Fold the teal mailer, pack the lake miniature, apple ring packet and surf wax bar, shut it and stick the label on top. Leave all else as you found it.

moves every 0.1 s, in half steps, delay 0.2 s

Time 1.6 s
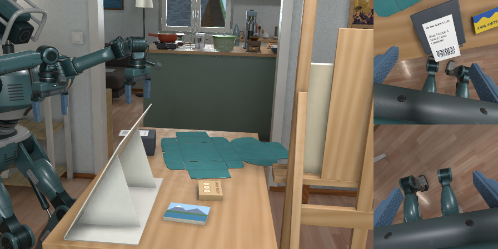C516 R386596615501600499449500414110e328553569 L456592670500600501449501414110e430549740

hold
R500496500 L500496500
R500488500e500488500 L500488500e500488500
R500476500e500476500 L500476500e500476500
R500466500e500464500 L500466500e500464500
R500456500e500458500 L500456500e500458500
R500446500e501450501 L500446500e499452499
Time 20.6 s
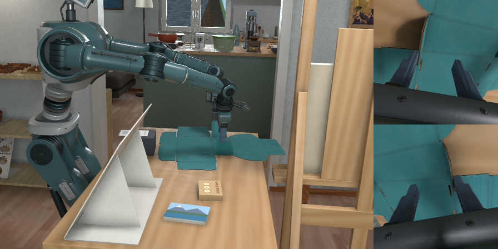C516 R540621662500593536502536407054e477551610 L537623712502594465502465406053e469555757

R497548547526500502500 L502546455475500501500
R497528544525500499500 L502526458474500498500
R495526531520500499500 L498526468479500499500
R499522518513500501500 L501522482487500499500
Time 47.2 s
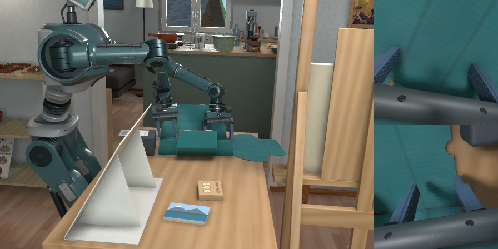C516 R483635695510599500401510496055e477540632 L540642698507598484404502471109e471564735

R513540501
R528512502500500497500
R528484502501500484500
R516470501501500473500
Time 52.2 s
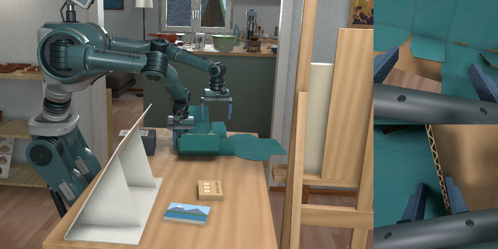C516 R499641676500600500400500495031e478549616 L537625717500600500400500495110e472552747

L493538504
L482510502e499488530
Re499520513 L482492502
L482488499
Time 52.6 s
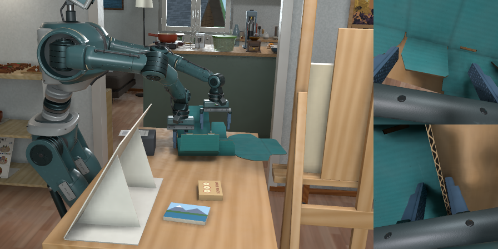C516 R499641676500600500400500495031e478549616 L536635718501600500400501494110e471555749

L480488498
L476490499
L472490498
L466490498
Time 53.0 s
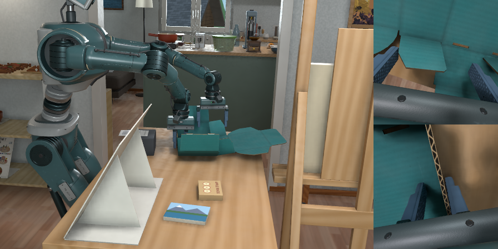C516 R499641676500600500400500495031e478548617 L533630718503600500400503494110e470551755

L460492498
L457494496499502507500
L455500496
L455502496496500507494
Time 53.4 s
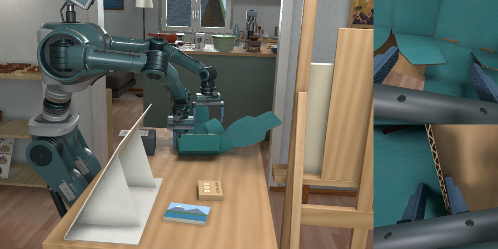C516 R499641676500600500400500495031e478548617 L528626718504600500400504494110e469548760

L456506494495500509500
L459512491493502507482
L466518490492502506500
L474520492492500506484
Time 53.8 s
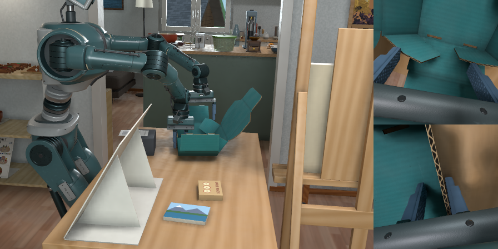C516 R499641676500600500400500495031e478548617 L518624717503600496400503494101e465545768

L484522493492500506500
L493520493495500506489
L496522493
R499538499 L500522494499500504486
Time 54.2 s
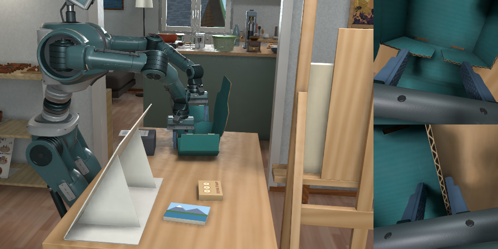C516 R499641676500600500400500495030e478548617 L514625715503600491400502494076e463547771

L500522494
R499532499500500506536 L503518494
R500496500
R503452500
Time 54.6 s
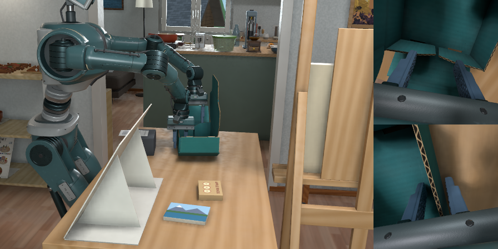C516 R499641676500600500400500495031e478548617 L513626714502599490400501494058e464548770

R507412501
R500396500
R500408492502492504500
R502424480503484506500
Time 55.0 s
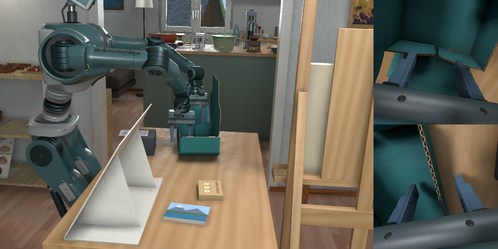C516 R499632676498600500400498495062e478543614 L514626713501599490400500494058e464547770

R505444466507474507500
R506458456509468508500
R506466450507464510500
R506468450507462510500
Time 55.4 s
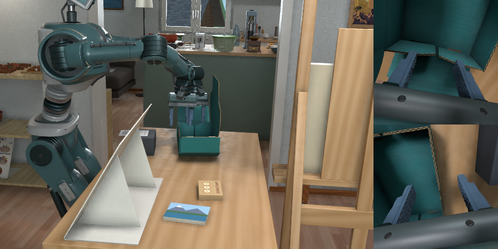C516 R499614671494600503402495482066e476534603 L514626713501599490400501494058e464547770

R506470450509462508500
R507476446509462508500
R507484440509462508500
R508492439507464510500e485502461
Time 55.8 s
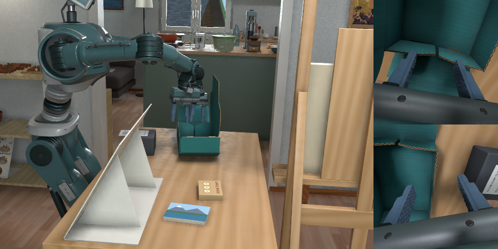C516 R500608662488599505409491459066e474533595 L514626713501599490400501494058e464547770

R509498435507464510500
R514500433509462508500
R512504432509462508500
R512502432509462508500
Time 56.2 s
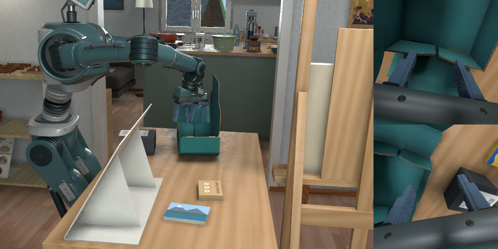C516 R501605649481598507424490436066e471533586 L514626713501599490400501494058e464547770

R512502432507462510500
R511502433507462510500
R512502432509462508500
R511502433509464508500
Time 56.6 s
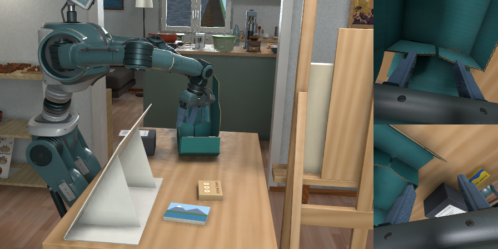C516 R504605635473596507445490417066e467536579 L514626713501599490400501494058e464547770

R512506435509464508500
R510512440507462507500
R509526453507462507500e504512504
R506542467507462510500e510518515
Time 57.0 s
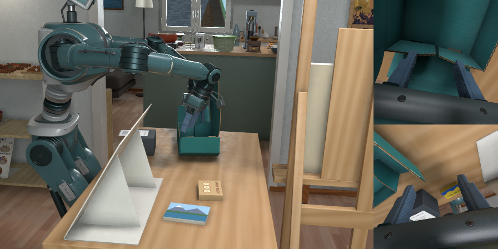C516 R506605621465594505469493405066e465539576 L514626713501599490400501494058e464547770

R504560482507462510500e516526524
R501566490507464507500e515534522 Le503502494
R501546496504476504500
hold
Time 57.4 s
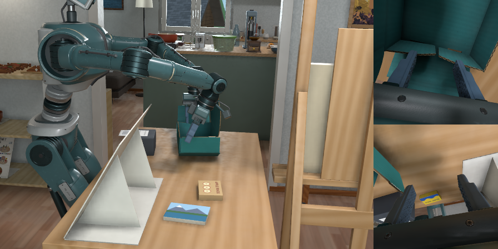C516 R507615613459591499499498400066e468545579 L514626713501599490400501494058e464547770

R503504500500500500500
R501502501
hold
hold
R503502500
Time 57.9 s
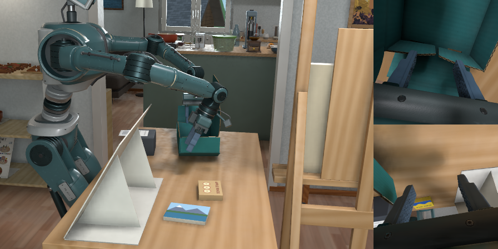C516 R507619613458591497506500400066e468546580 L514626713501599490400501494058e464547770

hold
hold
R501502501
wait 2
R504494531
R503482564500498500500
R501468589
R498462598
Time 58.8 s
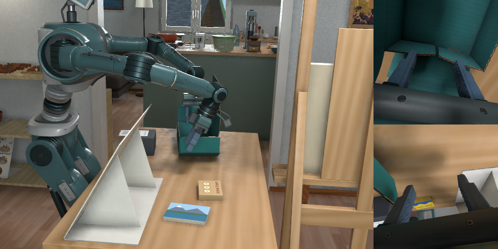C516 R507618617458591497506500400066e470546583 L514626713501599490400501494058e464547770

R496468603
R494480605
R494500602e520502566
R496516595e517510569
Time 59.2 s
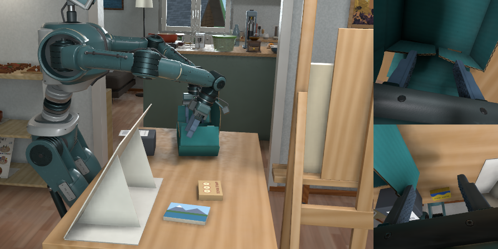C516 R506611635458591497507500400066e473544591 L514626713501599490400501494058e464547770

R495528575e513516559
R497536555501500501503
R498540537500500500503
R501542528500500500505
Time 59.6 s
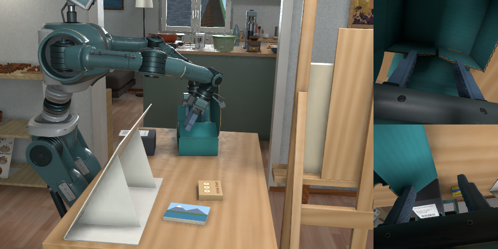C516 R505613654458591497507499400066e477545604 L514626713501599489400500494058e464547770

R500542517
R500540508500500500492
R500538503
R501538501500500500481
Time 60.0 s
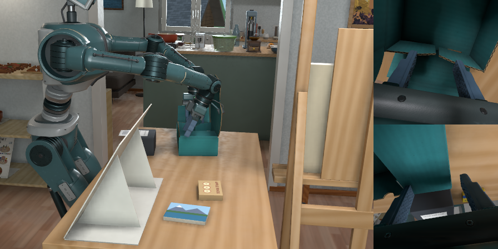C516 R504622660458590497507500400074e477552611 L514626713501599489400501494058e464547770

R501538496 L500512500
R500538497503500500484 L503510500
R500536494 L504508501
R500530494501498501490 L504508501
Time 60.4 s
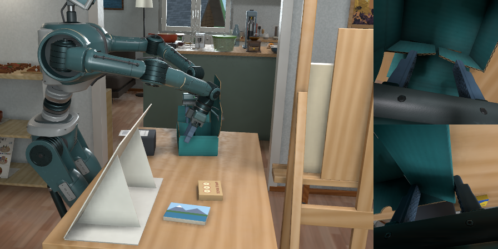C516 R505628660458591497507499400052e477555613 L514626713501599489400500494058e464547770

R500524489500498500489 L501506501
R500518489500500500490
R501514487500500500490
R501512487499500501480
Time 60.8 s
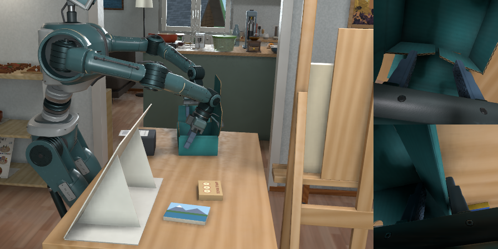C516 R505634658458591498507500400028e476558612 L514626713501599489400500494057e464547770

R501506487
R501500490
R500496494
R500494494
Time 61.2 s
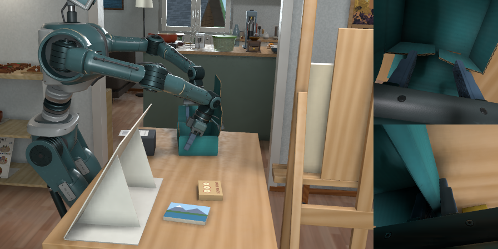C516 R505635656458591498506500400011e476558611 L514626713501599490400500494057e464547770

R500494494499498499496
hold
R501498499500498500504
hold
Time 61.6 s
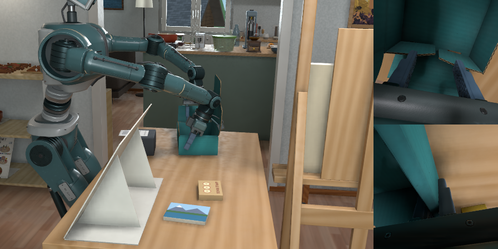C516 R505634655458591497506500400009e476558610 L514626713501599489400500494057e464547770

hold
hold
hold
hold
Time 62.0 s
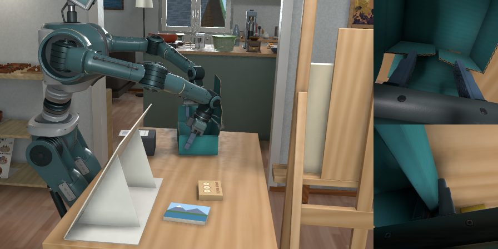C516 R505634655458591497506499400009e476557610 L514626713501599489400500494057e464547770

R500506500501498501505
R500514500
R500518500
R499520501
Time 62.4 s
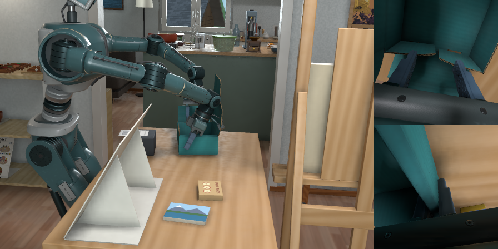C516 R505635655458591497507500400009e476558610 L514626713501599489400500494057e464547770

R497526500
R497534500
R497538500
R497538500
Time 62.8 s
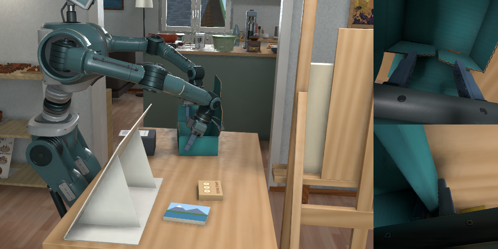C516 R505636655457590497506500400009e476559611 L514626713501599489400501494057e464547770

R497542500
R494544500
R494542500500498506505
R492538500
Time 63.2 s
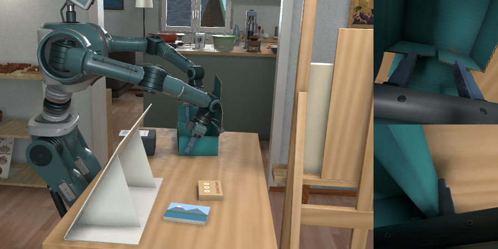C516 R506639655461592497507500400010e476560611 L514626713502599490400501494057e464547770

hold
hold
hold
hold
R489524500 L503484500503486506509
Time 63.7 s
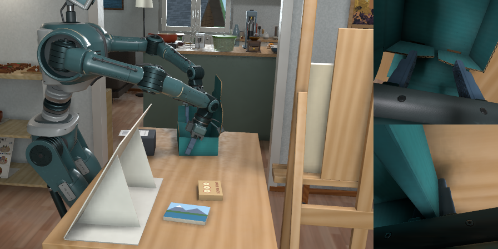C516 R506639655463593497507500400010e476560610 L514626713501599490400501494057e464547770

R489516500 L503460500507472510500
L504442498509466511500
L503440500509466511500
L501442501509464511500e508460483
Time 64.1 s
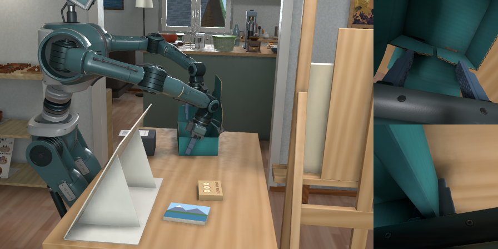C516 R506639655463593498507500400010e476560610 L514619713498600493402496478066e465543768

L502446504509464511500e507462484
L498456514509464511500
L492466523509466511500
L487482537509466511500
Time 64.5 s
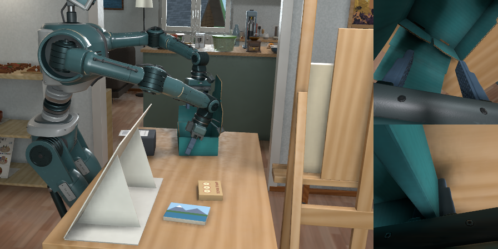C516 R506639655463593498506500400010e476560610 L513607714491600498412492454066e466536766

L484490549509464511500
L480500556510464512500
L479502560510464512500
L478504561509466511500
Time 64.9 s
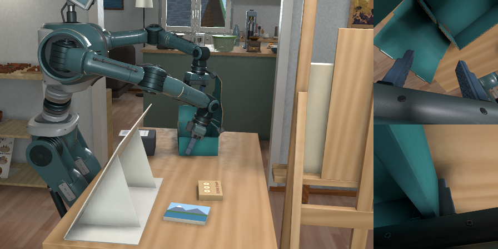C516 R506639655463593498506500400010e476560610 L510604722485599501425489435066e464535769

L478502561509466511500e477492533
L479502560509464511500
L479502560509464511500
L479504560509466511500
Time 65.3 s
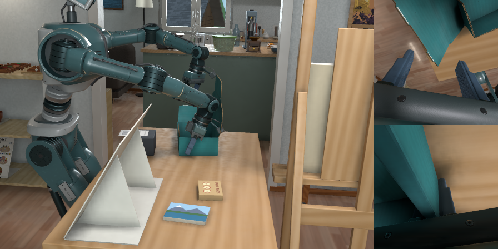C516 R506639655463593498506500400010e476560610 L505604736476597503448489415066e459534777

L479502560509466511500
L479506557509464511500
L482514551510464512500
L488530541510464512500e492508509
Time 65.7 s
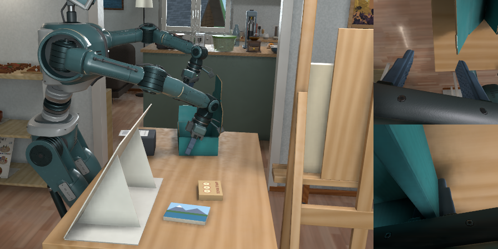C516 R506639655463593498506500400010e476560610 L500604748468595502472492404066e454534783

L494546527509466511500e504518498
L498564517509466511500e512528490
L502570507507468510500
R489514497 L501550501506478505500
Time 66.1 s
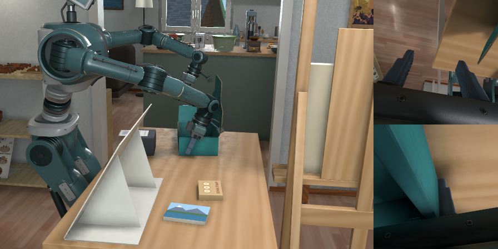C516 R506639655463593498506500400010e476560610 L497613755460592499497497400066e454538784

L503520500
hold
hold
hold
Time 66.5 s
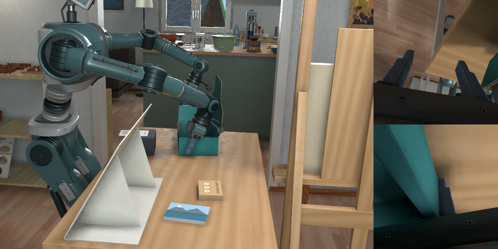C516 R506639655463593498506500400009e476560610 L497619755458591497507500400066e456541782

hold
L501498499
hold
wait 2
L510490460501502501500
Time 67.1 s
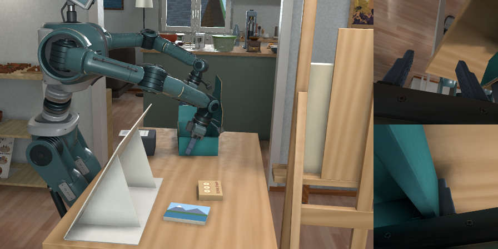C516 R506639655463593498506500400009e476560610 L497619755459591497507500400066e455541783

L516476419501504501500
L515468393500504500500e537482449
L510468394
L507480397
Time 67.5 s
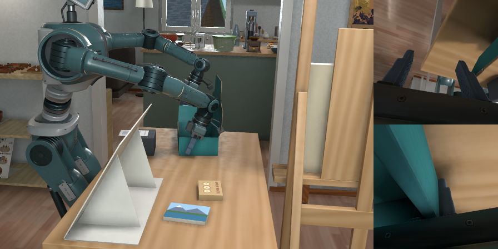C516 R506639655463593498506500400010e476560610 L499615745458591498505501400066e460539776

L506494401
L506514404
L505530411500500503500e528516438
L504534429
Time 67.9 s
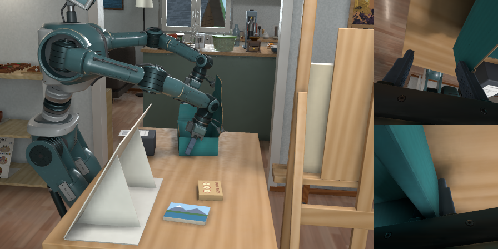C516 R506639655463593498506500400009e476560610 L500610726459591498504500400066e465538769

L503536445499500501503
L503540459
L505542469499500499506
L504544482
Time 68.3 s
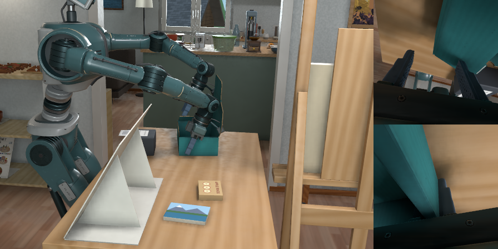C516 R506639655463593497507500400010e476560610 L501618710458591499504501400069e470544756

L503542491500500500489
L501540499
L501538501500498500484
L502538504
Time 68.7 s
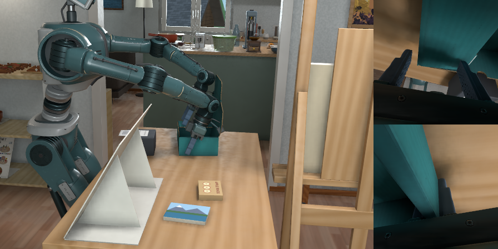C516 R506639655463593498507500400009e476560610 L501626706458591498504500400063e471549752

L502538504500500500484
L500536506
L502532504497502500490e499514499
L500528506497500500490e501512499
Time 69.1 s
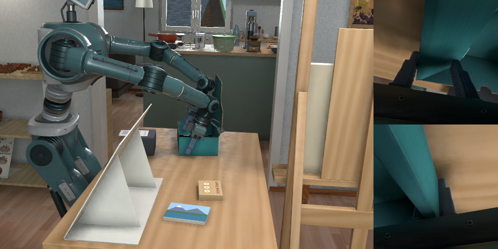C516 R506639655463593497507500400010e476560610 L501632709458591499505501400041e471552752

L500524506499500501490e499508499
L499516507499500501486
L499510507499502501490
L499508507500502500490
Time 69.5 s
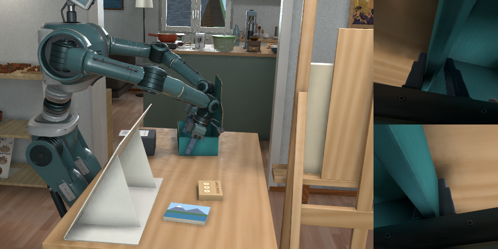C516 R506639655463593497507500400009e476560610 L501636711458591498505501400026e471553752

L499506510501500501490
L499504510503500500490
L500500508504500501490
L499500507504500501490
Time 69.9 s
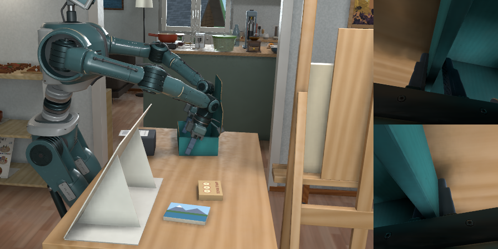C516 R506639655463593498507500400009e476560610 L501636711458591496505498400022e470553754

L499502504504500501490
L499502504504500501491
L500504503504502501492
R489516500499500513500 L500504503504502501492
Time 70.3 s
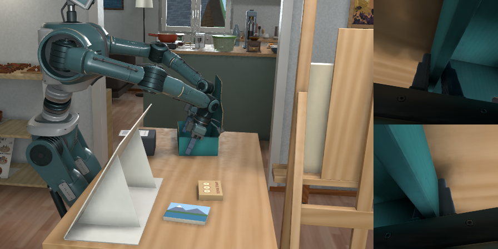C516 R506639655463593498507500400009e476560610 L501636712459591496505498400016e470553754

L500504500504500501500
L500504497
hold
hold
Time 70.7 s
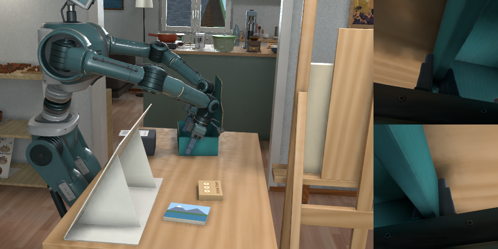C516 R506639655463593497507500400009e476560610 L501635713458591498505500400009e470553754

L500510497
L500518497
L500524497
L500530497
L500536497
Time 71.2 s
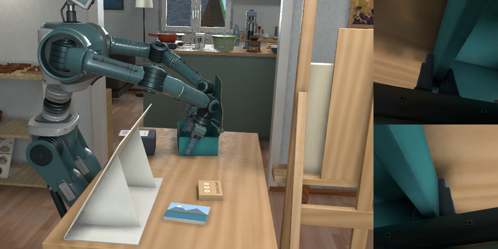C516 R506639655463593497507500400009e476560611 L501636713458591499505501400010e470554753

L498538496
L498538496
L497538497
L496538496
